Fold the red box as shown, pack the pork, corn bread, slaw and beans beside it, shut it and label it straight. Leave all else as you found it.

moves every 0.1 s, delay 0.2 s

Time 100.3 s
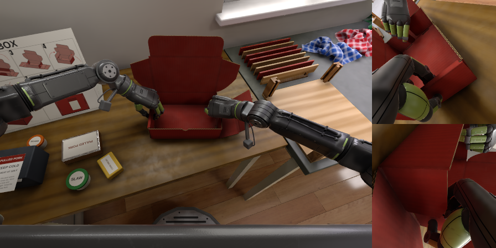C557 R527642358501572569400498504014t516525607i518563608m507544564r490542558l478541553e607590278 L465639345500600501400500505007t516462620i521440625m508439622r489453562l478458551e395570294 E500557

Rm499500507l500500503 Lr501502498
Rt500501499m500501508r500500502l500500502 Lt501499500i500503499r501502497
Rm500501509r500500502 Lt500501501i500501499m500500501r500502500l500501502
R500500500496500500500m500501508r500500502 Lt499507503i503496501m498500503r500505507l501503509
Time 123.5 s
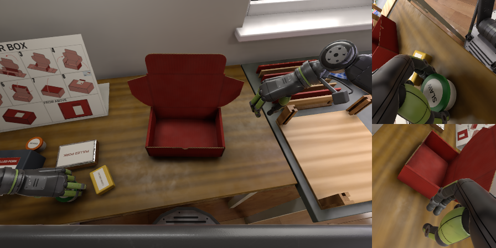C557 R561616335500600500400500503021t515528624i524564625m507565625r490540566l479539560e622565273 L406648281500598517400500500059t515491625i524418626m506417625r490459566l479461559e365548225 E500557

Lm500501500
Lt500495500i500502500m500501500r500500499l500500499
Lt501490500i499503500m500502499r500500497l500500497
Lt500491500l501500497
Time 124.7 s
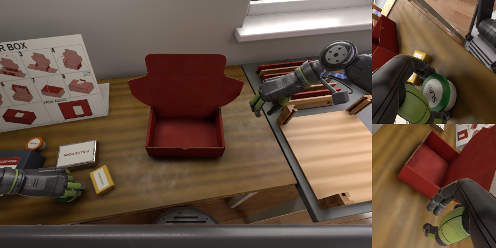C557 R561616335500600500400500503021t515528624i524564625m507565625r490540566l479539560e622565273 L406648281500598517400500500055t515490624i524420625m506421625r490459559l479460553e365548225 E500557

L500485499
L500470500r499499499l500499499
L501456500
L505450501500499500500
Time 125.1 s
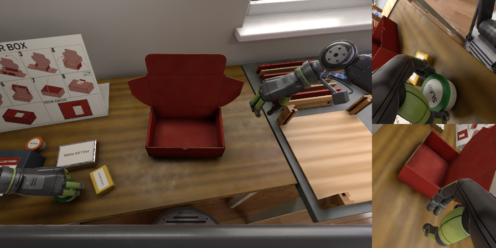C557 R561616335500600500400500503021t515528624i524564625m507565625r490540566l479539560e622565273 L406643280500598517400500500055t515490624i524420625m506421625r491459557l479460552e366546221 E500557

L510453505500498500500
L522468514500494500500e501501499
L534483524500490500500e495506516
L539493529500489500500e492510530
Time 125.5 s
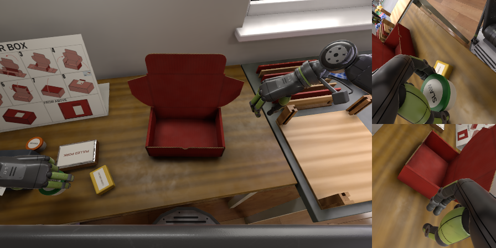C557 R561616335500600500400500503021t515528624i524564625m507565625r490540566l479539560e622565274 L409623283499598518400500497055t515490624i524420625m506421625r490458556l478459551e368543214 E500557

L541497530500489500500
L542499529500488499500
L542499528500488499500
L542498528500488499500
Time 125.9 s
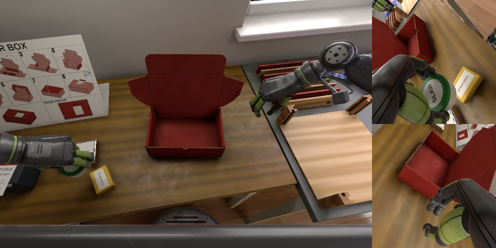C557 R561616335500600500400500503021t515528624i524564625m507565625r490540566l479539560e622565273 L426621295496598517402499481055t515490624i524420625m506421625r490458556l478459551e365548230 E500557

L541498528500488500500
L541499528500488500500
L541499528501488500500
L541499529501488500500
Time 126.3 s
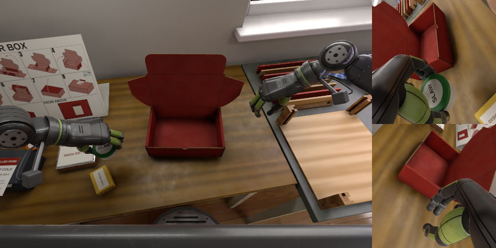C557 R560616335500600500400500503021t515528624i524564625m507565625r490540566l479539560e622565273 L444621308493599516407499464055t515490624i524420625m506421625r490458556l478459551e367556253 E500557

L540499529500488499500
L540498528500488499500
L540499528501488500500e535516549
L540503528501488500500
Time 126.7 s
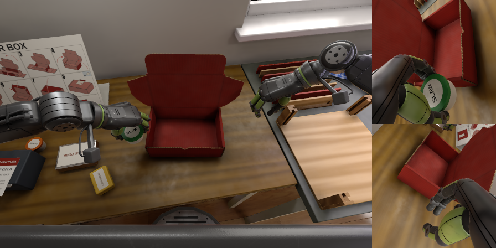C557 R560616335500600500400500503021t515528624i524564625m507565625r490540566l479539560e622565273 L462621321491599514414500448055t515490624i524420625m506421625r490458556l478459551e377565276 E500557

L537509527500489500500
L525523520500492500500
L513538513
L503547507501499499500
